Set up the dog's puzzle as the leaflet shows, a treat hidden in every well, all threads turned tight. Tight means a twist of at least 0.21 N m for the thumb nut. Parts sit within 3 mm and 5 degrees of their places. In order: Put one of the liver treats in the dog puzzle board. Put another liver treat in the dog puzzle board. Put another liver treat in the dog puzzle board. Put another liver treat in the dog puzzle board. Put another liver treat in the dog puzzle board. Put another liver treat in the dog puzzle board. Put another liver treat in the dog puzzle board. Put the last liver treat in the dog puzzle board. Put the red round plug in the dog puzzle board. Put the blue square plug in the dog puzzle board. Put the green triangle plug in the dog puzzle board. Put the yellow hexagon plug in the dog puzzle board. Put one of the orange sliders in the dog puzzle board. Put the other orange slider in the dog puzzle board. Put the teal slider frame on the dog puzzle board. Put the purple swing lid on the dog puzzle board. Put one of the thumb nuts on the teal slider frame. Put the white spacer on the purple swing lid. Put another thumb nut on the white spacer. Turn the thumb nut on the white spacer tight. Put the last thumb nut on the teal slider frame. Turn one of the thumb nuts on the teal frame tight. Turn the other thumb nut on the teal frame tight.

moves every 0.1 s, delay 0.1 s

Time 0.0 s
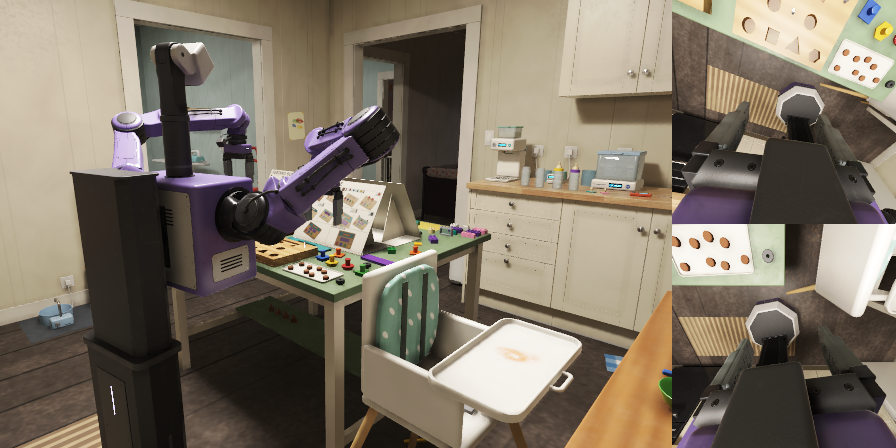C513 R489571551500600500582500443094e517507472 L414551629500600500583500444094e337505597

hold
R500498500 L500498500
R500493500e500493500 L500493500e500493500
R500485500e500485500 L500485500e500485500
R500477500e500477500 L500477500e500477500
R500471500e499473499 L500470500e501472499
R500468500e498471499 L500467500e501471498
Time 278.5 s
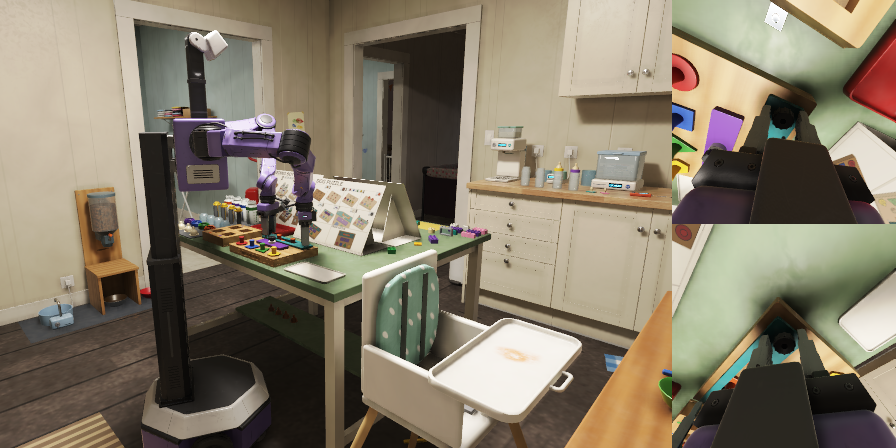C513 R469615655500600500523500403038e468519583 L428615698500600500540500592038e419503758

R500500500500426500500 L500500500500426500500
R499500499500426500500e499506497 L500500500500426500500e500500500
R500500500500427500500 L500500500500426500500
R500500500499427500500e499506498 L500500500500425500500e500500500
R500500500499427500500 L500500500500425500500
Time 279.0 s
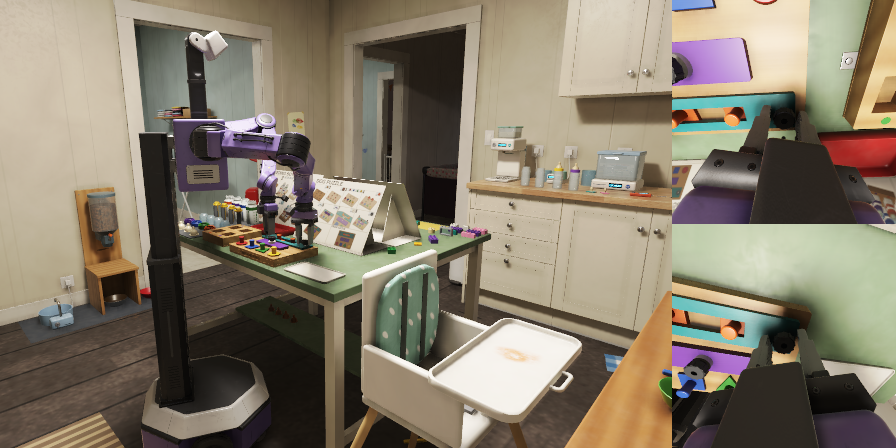C513 R469615655500600500596500472038e467521581 L428616698500600500440500580038e419503758

R500500500499426500500e499506497 L500500500500426500500e500500500
R500500500500426500500 L499500500501426500500
R500500500500426500500e498505497 L499500500501426500500e501500498
R500500500500427500500 L500500500500426500500
R500500500500427500500e499505497 L500500500500426500500e500500501
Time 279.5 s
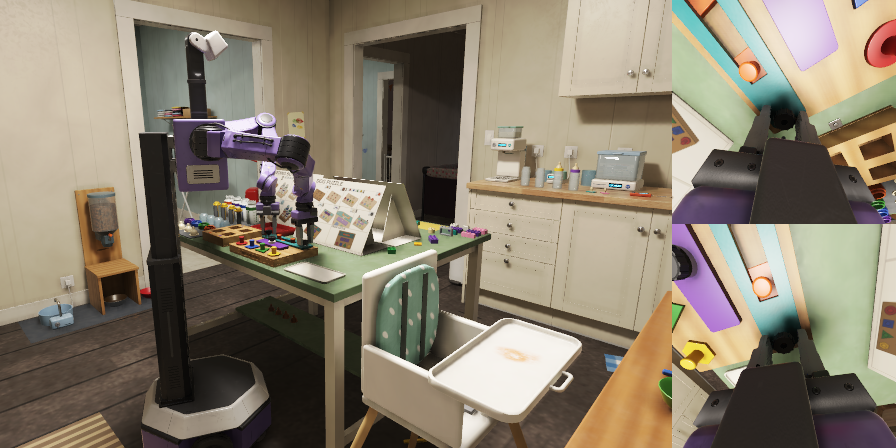C513 R469615655500600500572500569038e467523581 L428616698500600500401500487038e419502757

R500500500500426500500 L500500501500426500500
R500500500500426500500e498506497 L500500501500426500500e500499499
R500500500500426500500 L500500500500426500500e500500500
R500500500500427500500 L500500499500425500500
R500500500500427500500e499504498 L500500499500425500500e500500500
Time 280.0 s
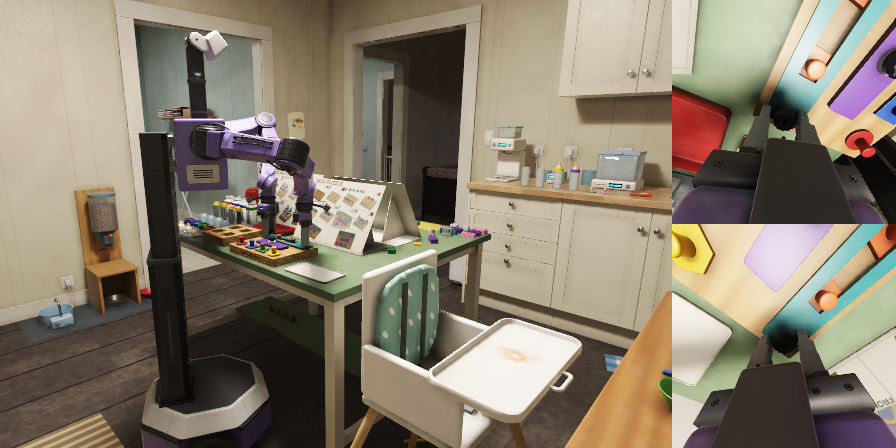C513 R469616655500600500476500597038e466524580 L428616698500600500462500407038e419502757

R500500500500429500500 L500500500500428500500
R500500500500436500500e499504497 L500500500500436500500e500500500
R500499500500448500500 L500499500500448500500
R500500500500467500500 L499500500500467500500
R500500500500484500485 L499500500500484500486
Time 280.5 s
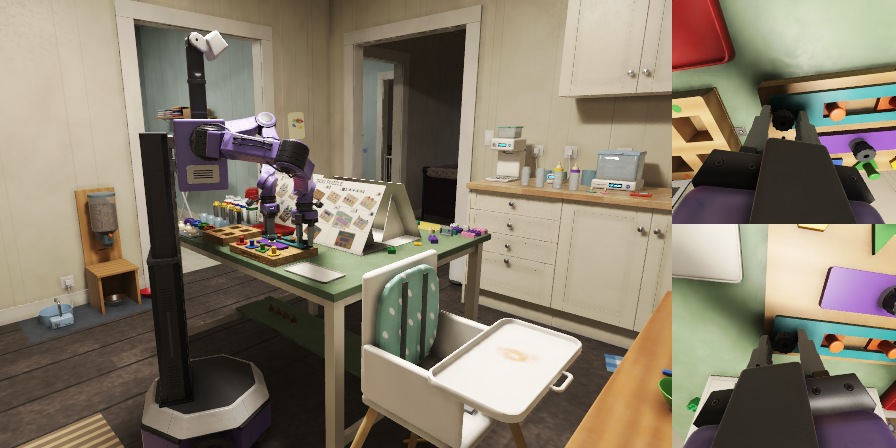C513 R469615655500600500409500542038e466526579 L428616698500600500551500414038e420501756

hold
L500500500
hold
L500500500500500500492
R501500499500500499493
R501500499500500499504
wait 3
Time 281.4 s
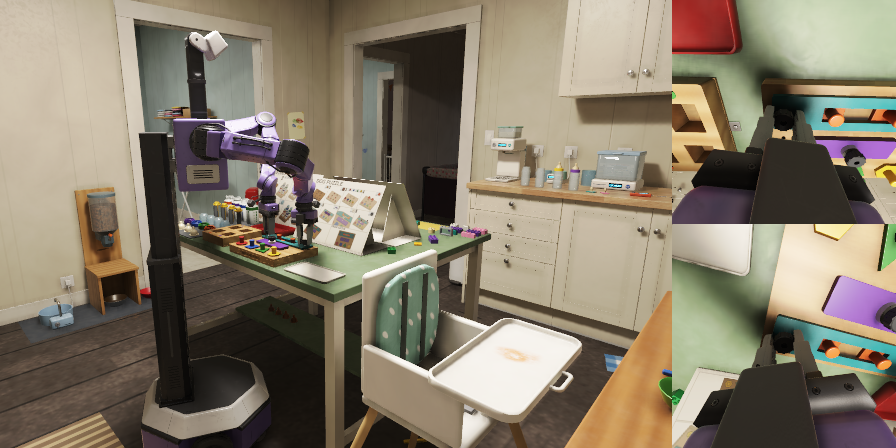C513 R469616655500600500406500533028e466526579 L428616698500600500558500418029e420501756

hold
R501500499500517500500 L500500500500516500500e499502503
R501500499500534500500 L500500500500534500500
R500500499500553500500e500499500 L500500500500553500500e499502503
R500500499500564500500 L500500500500564500500
R500500500500571500500e500498500 L500500500500571500500e499502502
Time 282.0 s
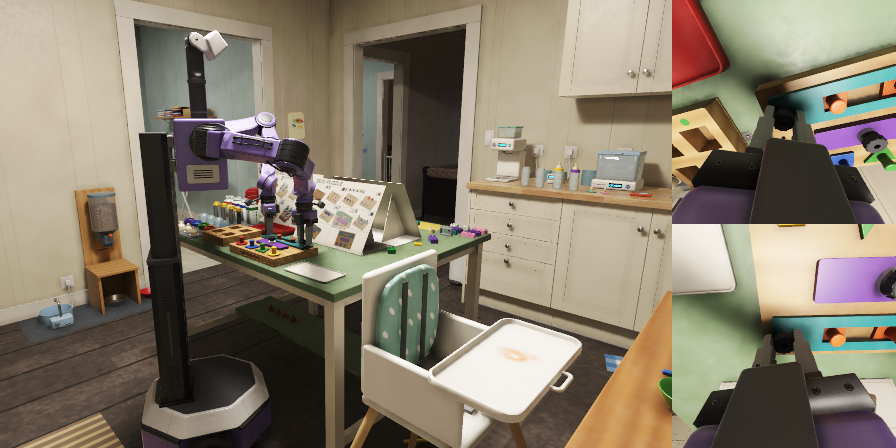C513 R469616655500600500425500566028e466525579 L428616698500600500522500403029e420502757

R500500500500573500500 L500500500500573500500
R500500500500574500500e501498501 L500500501500574500500e499502503
R500500500500574500500 L500500501500574500500
R500500500500574500500e500498500 L500500501500574500500e499501502
R500500500500574500500 L500500501500575500500e499502502
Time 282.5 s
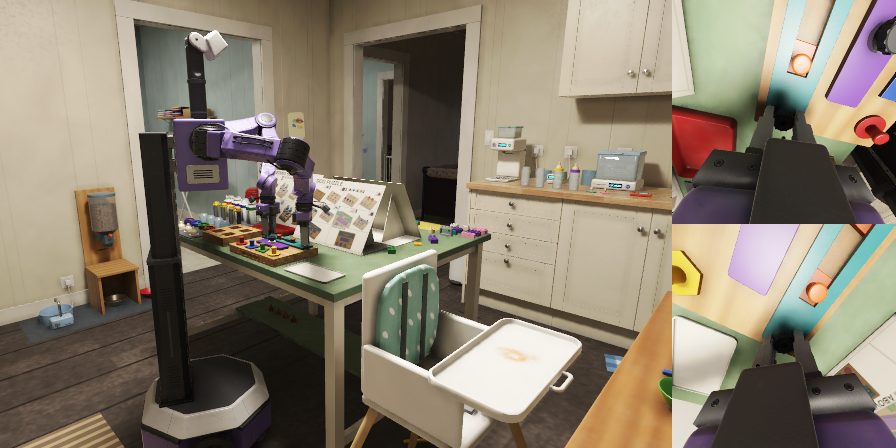C513 R469616655500600500519500598028e467524580 L428616697500600500428500431029e420502757

R500500500500574499500 L500500502500575500500
R500500500500573499500e501496501 L501500502500575500500e499501502
R500500500500573500500 L501500502500574500500e499502502
R500500500500574500500 L501500502500574500500
R500500500500574500500e501496502 L501500502501574500500e499503503
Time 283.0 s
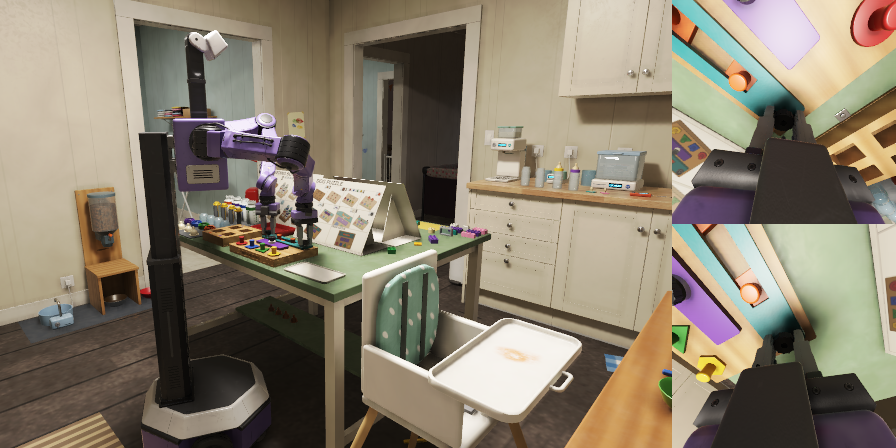C513 R469616655500600500594500533028e467523581 L428616697500600500404500530029e419503757

R501500500500574499500 L502500502501574500500
R501500501500574499500e501496501 L502500502500574500500
R501500501500574500500 L502500502500574500500
R501500500500574500500e501497502 L502500501500574500500e500501500
R501500500500573499500 L502500501500575500500
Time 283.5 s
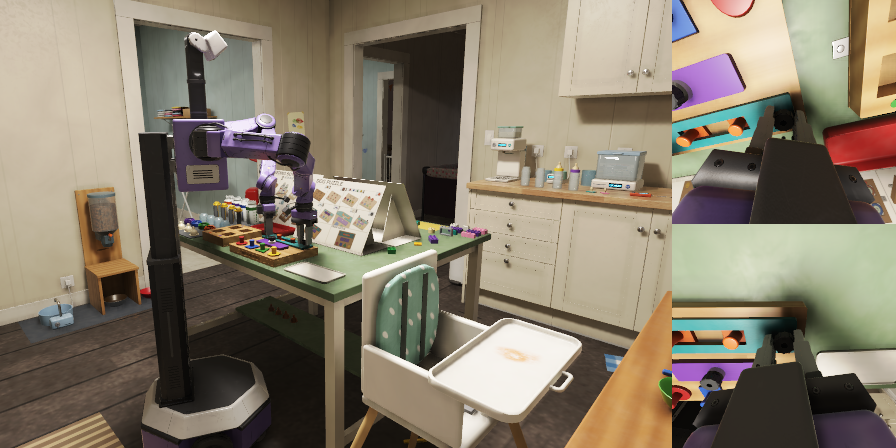C513 R469616655500600500575500434028e467521582 L428616698500600500478500598029e419503758

R501500500500573499500e501496501 L502500501500575500500e500503500
R501500500500573499500 L502500501500574500500
R501500500500574500500e501496502 L502500500500574500500e499502503
R501500500500572500500 L502500500500573500500
R501500500500565500500e501496502 L502500500500565500500
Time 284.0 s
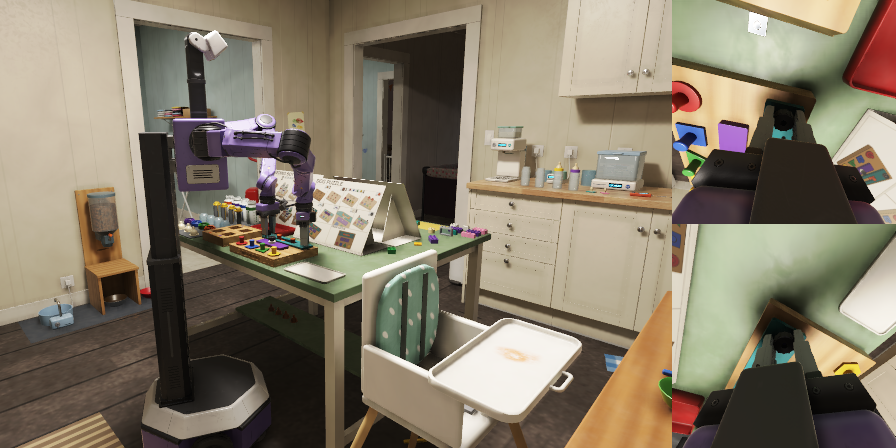C513 R469616655500600500481500402028e468519583 L428616698500600500574500567029e419504758

R501500500500553499500 L502500500500554500500
R501500500500535499500 L502500499500535500500
hold
hold
hold
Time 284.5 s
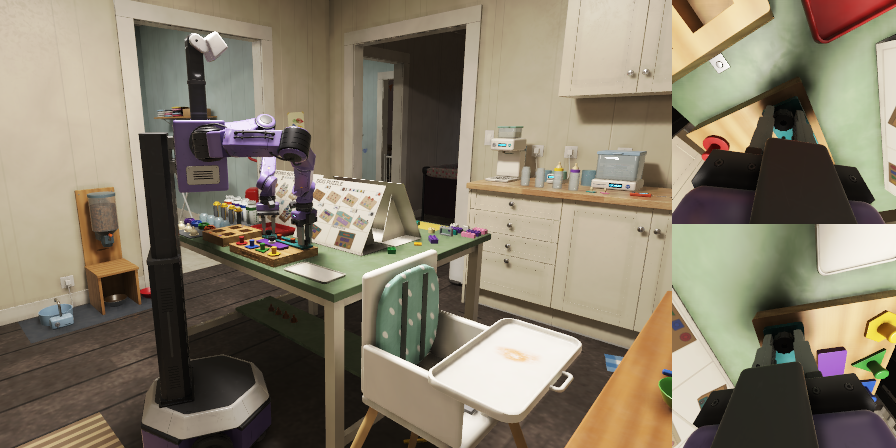C513 R469616655500600500430500429028e468517584 L428616698500600501599500514029e419504758

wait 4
R502500499
hold
hold
R502500499501500500510 L501500499500500500510
L501500499500500500509
hold
R500500500
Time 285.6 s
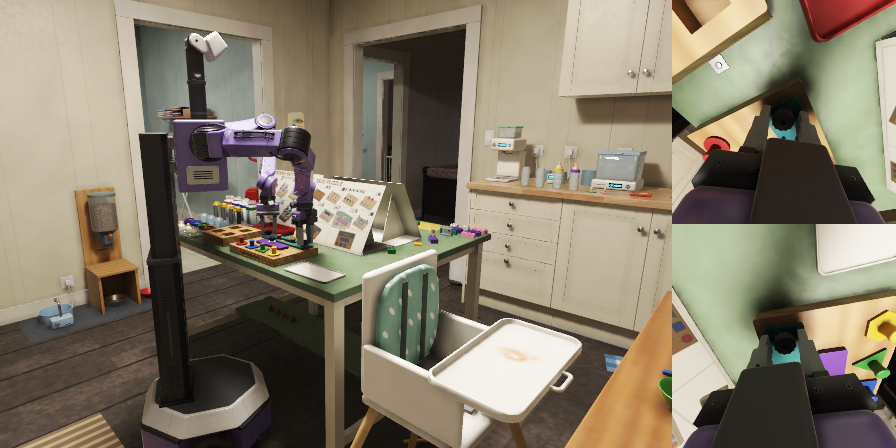C513 R469616655500600500429500429038e468517584 L428616698500600501599500513038e419504758

R499500500500498499500 L500500501500497500500
R499500501500484499500e500504499 L500500501500483500500e500501502
R500500500499467500500 L500500500500466500500
R500500500499449500500e499506497 L500500500500448500500e500501501
R501500500500437500500 L500500500500436499500
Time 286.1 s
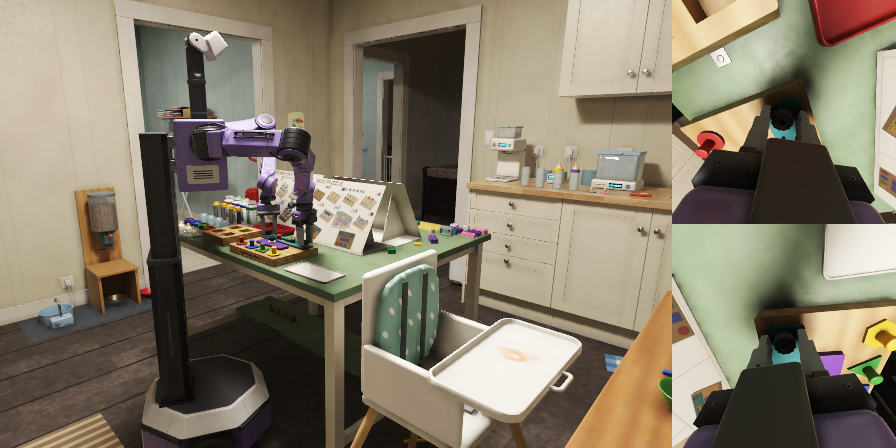C513 R469616655500600500440500420038e468517583 L428616698500600500596500528038e419504758

R500500500500430500500e499506496 L500500500500430499500e500500500
R500500500500427500500 L500500500500427499500
R499500500500427500500e499506497 L499500500500426500500e500501500
R500500500500427500500 L500500500500426500500
R500500500499426500500e499506497 L500500500500426500500e500500500
